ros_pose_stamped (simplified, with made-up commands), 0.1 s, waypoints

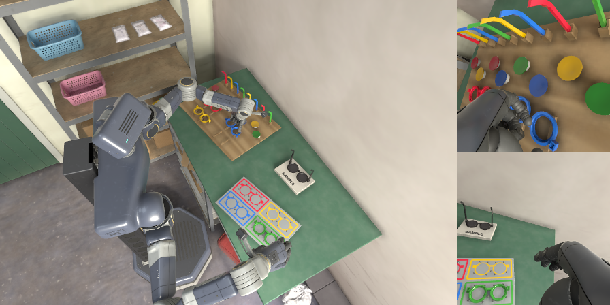R 421 -396 308, 1 39 -92, 100 6 3, 96, tips 15 -12 123, 21 106 124, 4 106 125, -13 107 122, -28 104 102. L 529 290 70, -25 -19 -95, -24 -94 25, 19, tips 17 -23 106, 17 -70 107, 6 -43 74, -10 -40 66, -22 -39 59. Base. Camera 228 -619 1274, 15 53 -83, 97 -26 0
right_pose: {position: {x: 0.4214, y: -0.3960, z: 0.3080}, orientation: {x: -0.669, y: -0.716, z: -0.148, w: 0.133}}
right_gripper: {position: 0.0960}
right_thumb: {thumb_x: 0.0149, thumb_y: -0.0120, thumb_z: 0.1231}
right_index: {index_x: 0.0211, index_y: 0.1056, index_z: 0.1242}
right_middle: {middle_x: 0.0039, middle_y: 0.1063, middle_z: 0.1253}
right_ring: {ring_x: -0.0125, ring_y: 0.1067, ring_z: 0.1216}
right_little: {little_x: -0.0282, little_y: 0.1044, little_z: 0.1022}
left_pose: {position: {x: 0.5294, y: 0.2903, z: 0.0696}, orientation: {x: 0.978, y: -0.137, z: -0.114, w: 0.112}}
left_gripper: {position: 0.0189}
left_thumb: {thumb_x: 0.0165, thumb_y: -0.0230, thumb_z: 0.1060}
left_index: {index_x: 0.0169, index_y: -0.0702, index_z: 0.1074}
left_middle: {middle_x: 0.0061, middle_y: -0.0435, middle_z: 0.0737}
left_ring: {ring_x: -0.0099, ring_y: -0.0402, ring_z: 0.0663}
left_little: {little_x: -0.0217, little_y: -0.0393, little_z: 0.0594}
base: {forward: 0.0000, left: 0.0000, turn_left: 0.000}

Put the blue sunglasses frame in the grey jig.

right_pose: {position: {x: 0.4217, y: -0.3960, z: 0.3086}, orientation: {x: -0.670, y: -0.716, z: -0.146, w: 0.132}}
left_pose: {position: {x: 0.5246, y: 0.3155, z: 0.0659}, orientation: {x: 0.997, y: -0.021, z: -0.062, w: 0.049}}
left_gripper: {position: 0.0181}
left_thumb: {thumb_x: 0.0164, thumb_y: -0.0228, thumb_z: 0.1060}
left_index: {index_x: 0.0173, index_y: -0.0708, index_z: 0.1077}
left_middle: {middle_x: 0.0061, middle_y: -0.0436, middle_z: 0.0736}
left_ring: {ring_x: -0.0099, ring_y: -0.0401, ring_z: 0.0661}
left_little: {little_x: -0.0217, little_y: -0.0393, little_z: 0.0593}
base: {forward: -0.0002, left: 0.0003, turn_left: 0.000}
